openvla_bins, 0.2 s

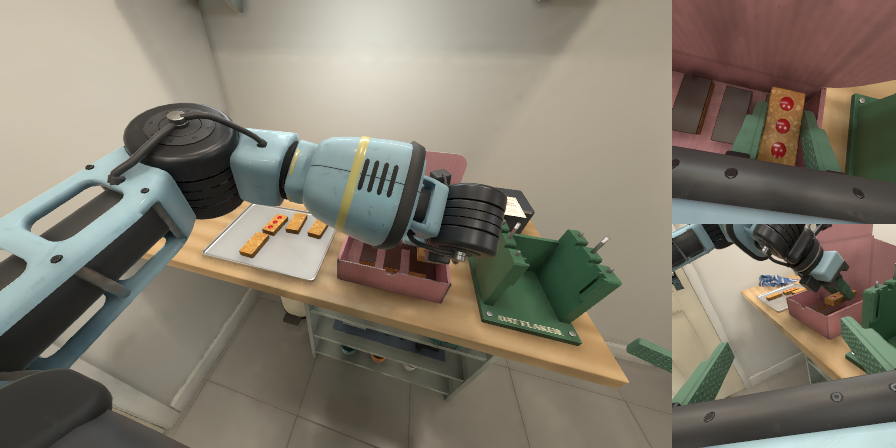R 295 166 205, -75 -36 55, 66 -49 57, 110. L 187 37 458, 18 19 96, 96 16 -22, 34. Base. Head 17 39. Camera 402, 0 -77 -63

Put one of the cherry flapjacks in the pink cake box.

128 128 128 128 128 128 255 128 136 144 128 128 128 76 128 128 128 128 128
